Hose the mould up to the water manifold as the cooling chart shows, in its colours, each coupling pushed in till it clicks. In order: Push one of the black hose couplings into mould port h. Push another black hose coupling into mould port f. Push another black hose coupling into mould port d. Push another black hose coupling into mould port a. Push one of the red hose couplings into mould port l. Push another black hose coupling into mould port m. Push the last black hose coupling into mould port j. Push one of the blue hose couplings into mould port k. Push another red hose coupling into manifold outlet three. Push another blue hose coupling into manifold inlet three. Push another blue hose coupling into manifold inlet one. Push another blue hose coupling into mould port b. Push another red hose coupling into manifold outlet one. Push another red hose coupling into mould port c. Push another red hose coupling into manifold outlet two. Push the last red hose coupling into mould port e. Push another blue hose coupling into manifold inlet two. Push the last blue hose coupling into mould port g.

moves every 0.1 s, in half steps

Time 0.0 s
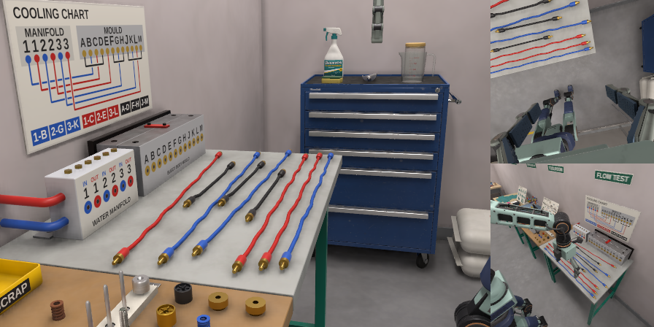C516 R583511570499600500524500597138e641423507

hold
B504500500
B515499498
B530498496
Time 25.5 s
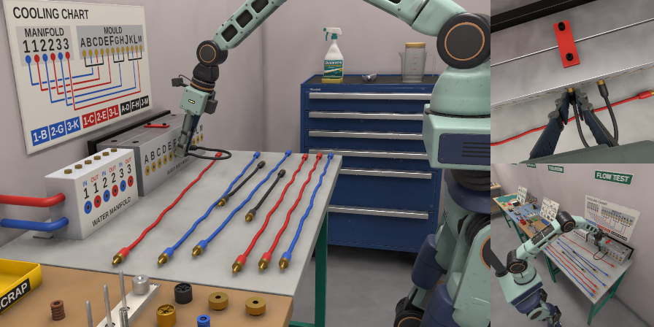C516 R453579575465593510527500596019e547466545

R502500500500500500500
hold
R500498498
R502484498500502500500
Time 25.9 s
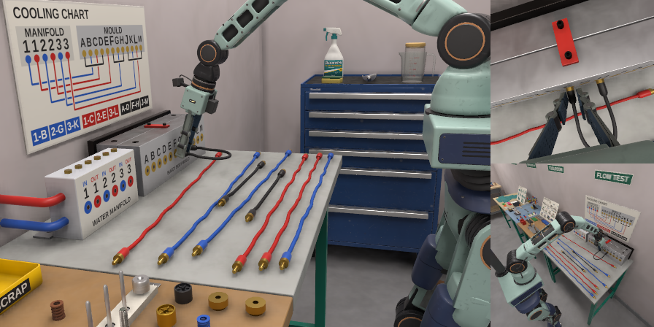C516 R453579575465593510527500596023e547465545

R506470499500506500500
R518456502500516500500
R532450504500528500500
R547464512500538498500
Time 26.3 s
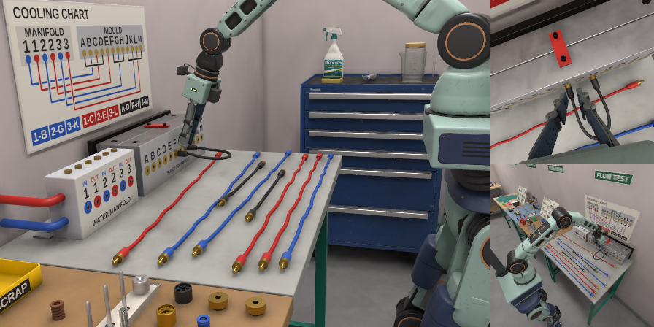C516 R457570576466593514539500592023e550458541

R558484518500548498500
R563498521500552498500
R565500519500554498500
R567500520500556498500
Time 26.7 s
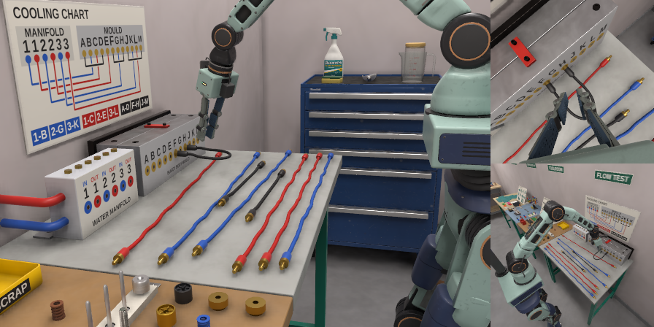C516 R471568580474593525571500571023e551450530

R567500522500556498500
R567500522500554498500e498490469
R567500522500554498500
R567502522500554498500
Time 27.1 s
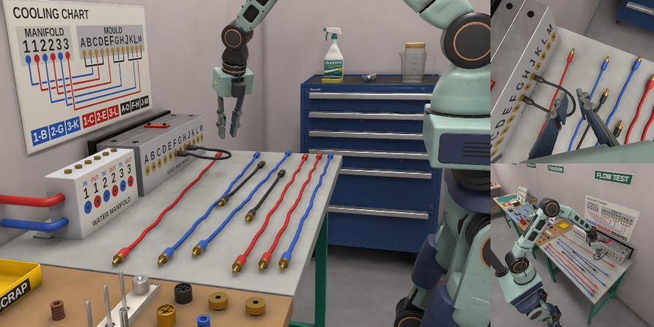C516 R486568584487594533593500536023e550448523

R567504520500556500500
R567512520498556500500
R563522519500552498500
R554532515500544498500
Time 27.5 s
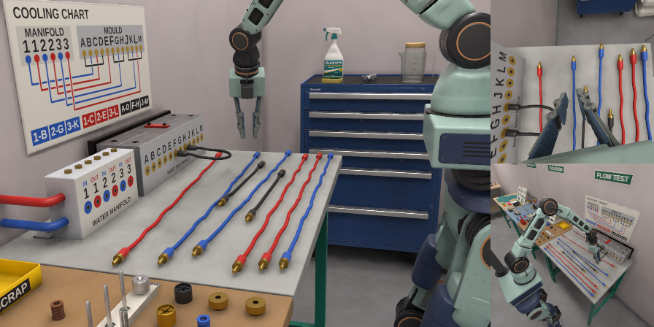C516 R501571589501594535600501494023e548449519

R542532513500536500500
R533524511500526500500
R523516507500516498500
R510510502500508498500
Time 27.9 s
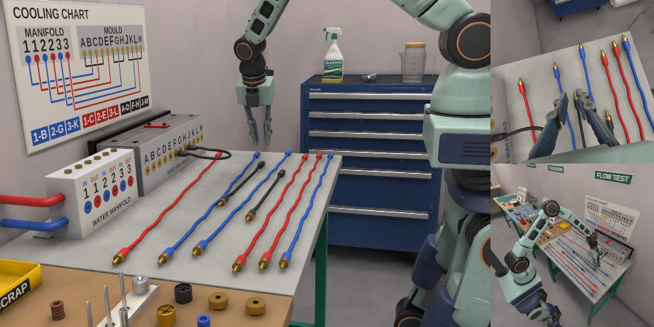C516 R508577591509594533596500474023e545453519

R502504500
R500500500500500500500
R500498500
hold
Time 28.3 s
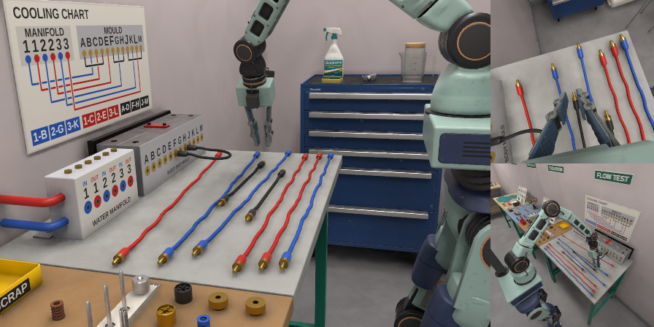C516 R508577591510594533596500472023e545453519

hold
R497510493500502500500
R495522487500504500500
R490536478500506500500
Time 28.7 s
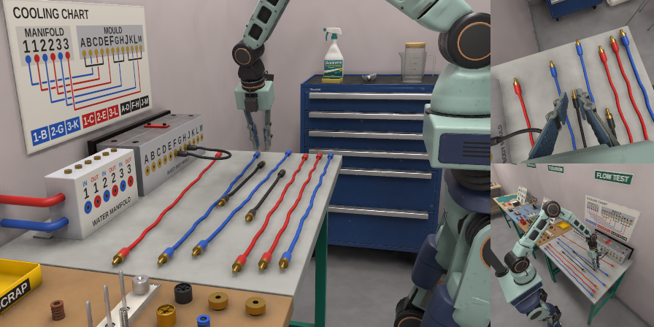C516 R507580589510594533596500470023e543455519

R489544473500506500500
R492546478500506500500
R495544485
R497534493
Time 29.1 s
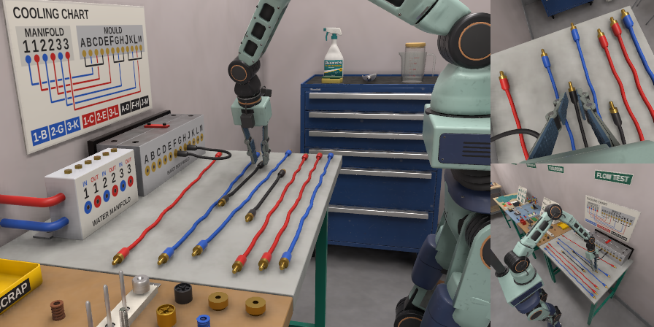C516 R506590585512594533594500467023e538461517

R498524498
R500514500
R500504500
hold
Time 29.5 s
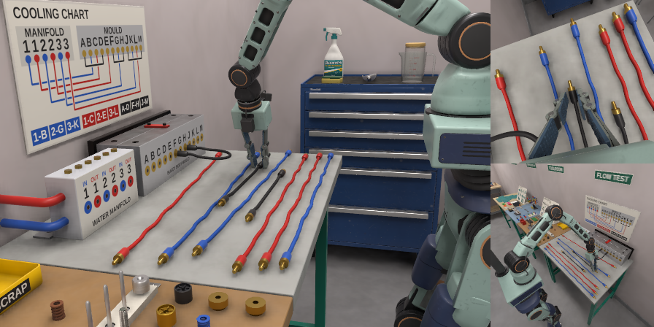C516 R506592585511594533594500467023e537463517

hold
hold
R500502500500500500477
hold
hold
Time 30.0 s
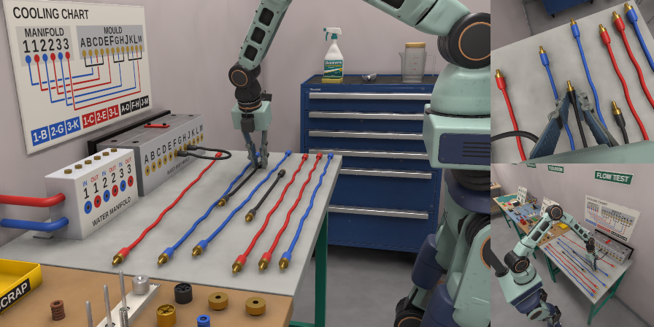C516 R506592585511594533594501467016e537463517

hold
R502498500
R502486500498498500500
R498470500500494500500
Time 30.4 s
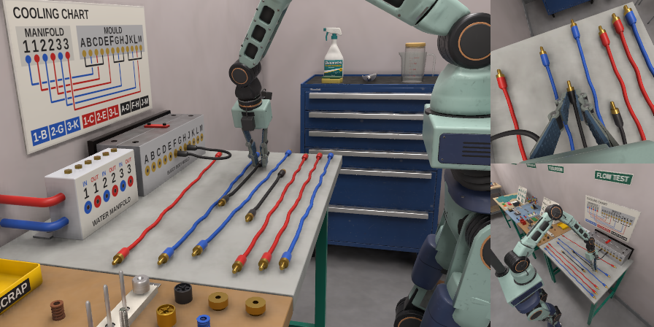C516 R506591585511594532595500468016e538462517

R496448499500486500500
R493434496500480500500
R478432487500470500500
R462438476500458498500
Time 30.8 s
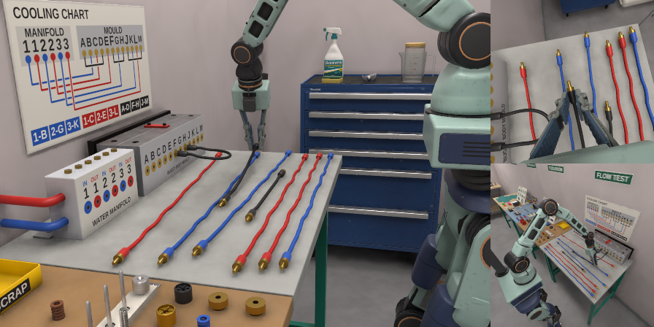C516 R502576583504594534599501487016e545452515

R449454469500452498500
R442470466500448500500
R438482463500448500500
R440490463500448500500
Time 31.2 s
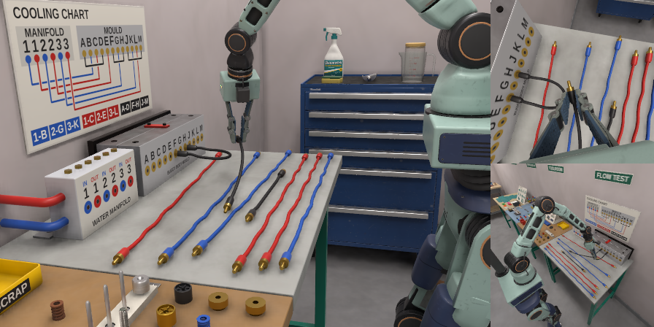C516 R490570575491594534596500527016e549447514

R440496463498448500500
R442502464498450500500
R440504463500448502500
R440504463500448502500
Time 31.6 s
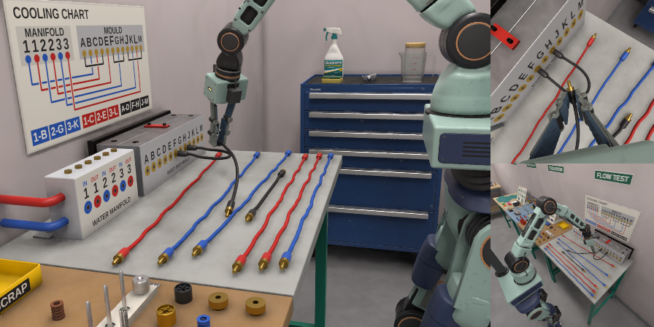C516 R477570567479594528578499562016e550447518

R442502464498448502500
R442504464498448500500
R442506466498450500500
R445510468500454502500
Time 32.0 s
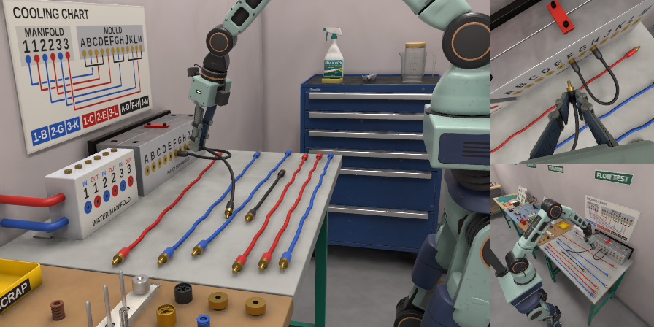C516 R464571559470594518549499587016e549450526

R449524479500460502500
R455538491498468502500
R465538499498480502500
R479530502500490502500
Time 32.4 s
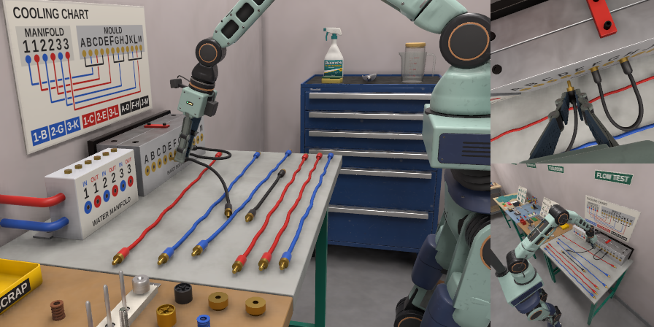C516 R455579557467594510531500595016e545459534

R492514500
R498504502
hold
hold
hold
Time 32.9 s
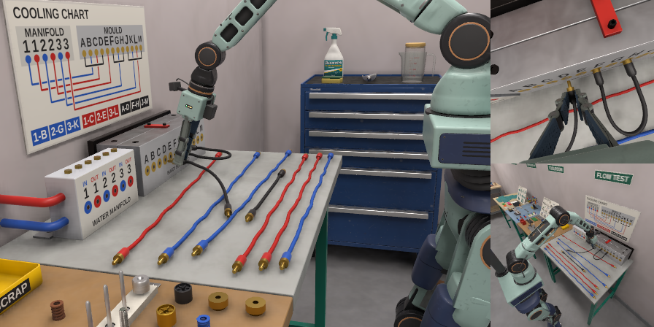C516 R454580557466593511530500595016e544460535

R500496500500498498500
R498492500500496498500
hold
R496498501
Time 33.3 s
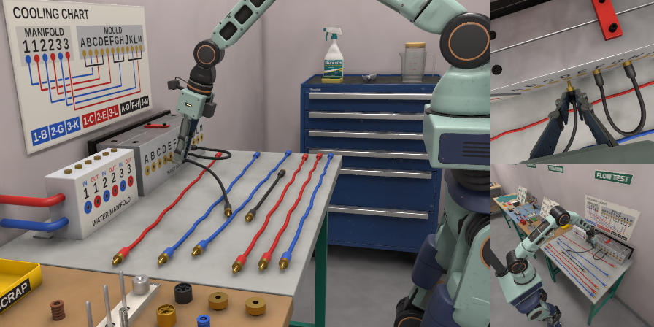C516 R454579557467594510528500596016e545460535

R491500502
R489500504
R487500503
R487500503
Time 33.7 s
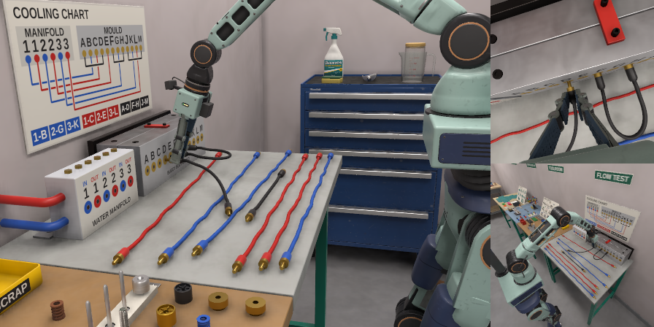C516 R452579558467594510528500596016e544462535

hold
hold
hold
R485498505
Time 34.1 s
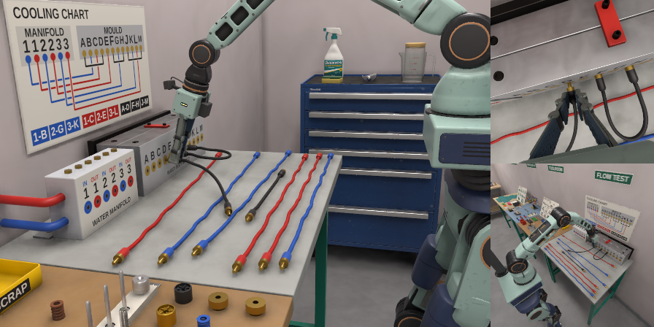C516 R451579558467594510528500596016e543462535

R476496507502500502500
R472496509501500504500
R472494509
R472494509
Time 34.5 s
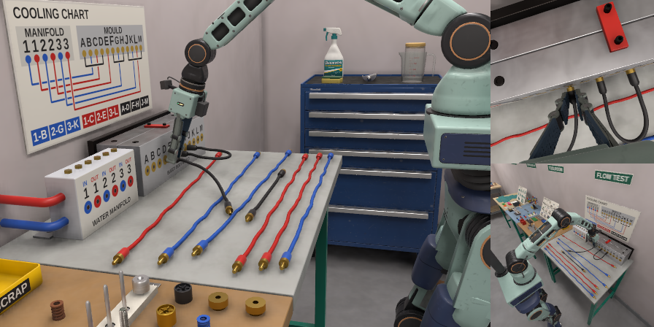C516 R449578558468594509528500596016e542465536

hold
R489496504
R496498501501500504500
R500500500
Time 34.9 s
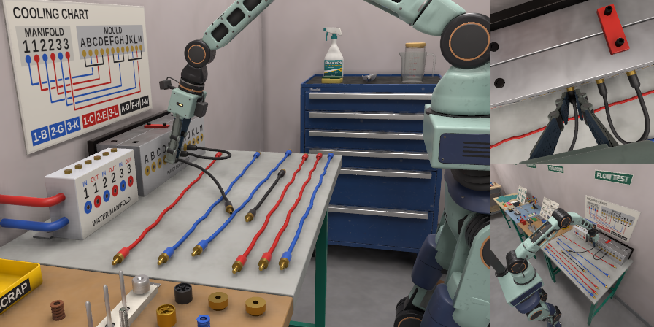C516 R448579559467594510528500596016e542465536

R504500499
R504500499500500500500
hold
R504500499
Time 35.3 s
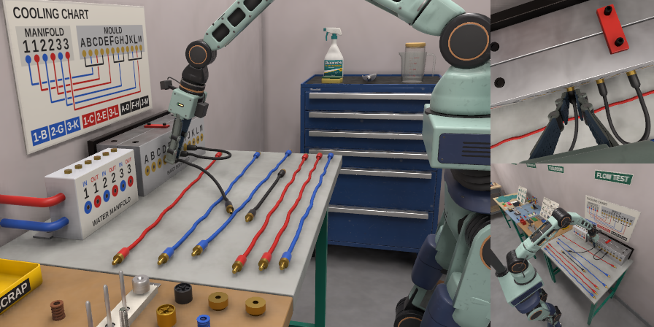C516 R448579559466594510528500596016e542464536

hold
R504500499500500498510
R504500499500500498507
hold
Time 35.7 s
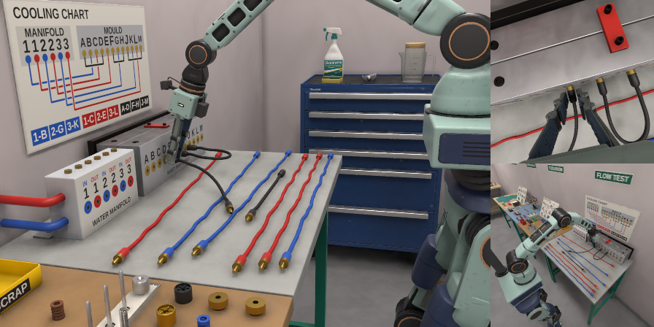C516 R449579558467594510528500596023e542464535

hold
R502498500
R504486499500498500500
R507470497498492500500
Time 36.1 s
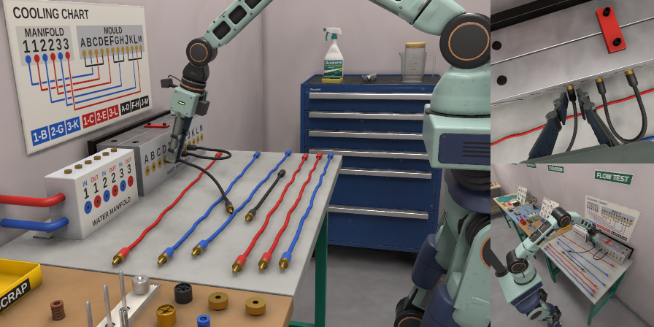C516 R450577558467594510527500596023e543463535

R513454488498482500500e530472522
R521450478500470498500
R528464463500460498500
R533486450498452498500
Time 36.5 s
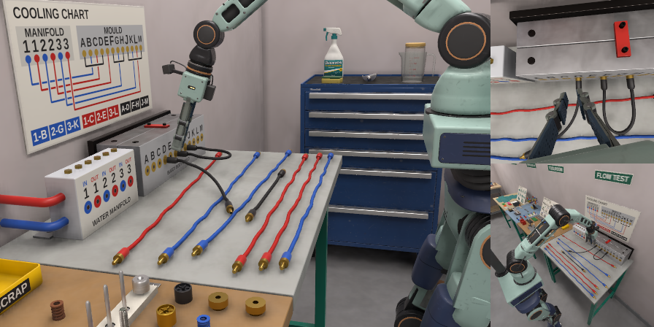C516 R455568552466594501502499600023e550456540

R534498444499446496500
R536500442499444496500
R536500442499446496500
R538502442498446498500
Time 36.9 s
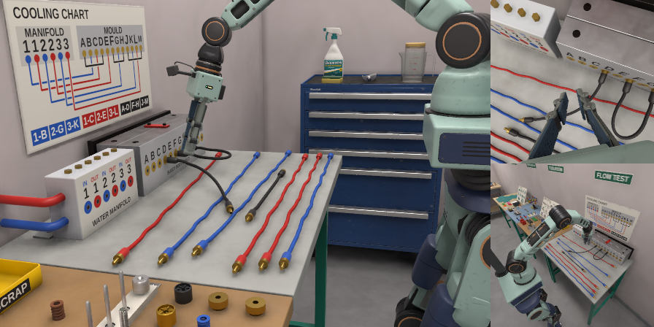C516 R463568539471595488460499592023e556454545

R537502440498444498500
R536502442501444496500
R536500442501446496500
R539500441501446496500
